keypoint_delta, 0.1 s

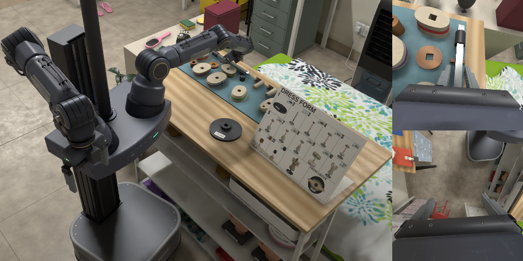R -268 887 774, 0 100 0, 56 0 83, 110. L 201 1290 1960, -34 76 55, 74 -14 66, 32. Base. Camera 1320, 2 68 73, 100 -3 0

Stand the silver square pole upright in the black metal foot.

R500500500500500500500500500 L501499500476505480523496522 B500500500
